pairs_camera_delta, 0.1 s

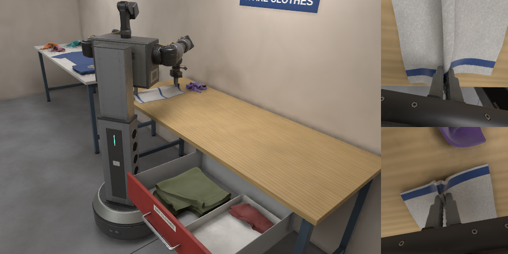R -122 -349 2394, -4 90 44, 63 36 -68, 7. L -411 -258 2180, -4 90 44, 45 41 -80, 6. Base. Camera 968, 4 -90 -44

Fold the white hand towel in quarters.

R: position x=+0 y=-21 z=-4 rotation rx=+0.7 ry=+0.6 rz=-1.1 grip=-2 | L: position x=-1 y=-20 z=-6 rotation rx=-0.1 ry=-0.1 rz=+0.1 grip=-1 | base forward=+0 left=+0 turn_left=+0.0
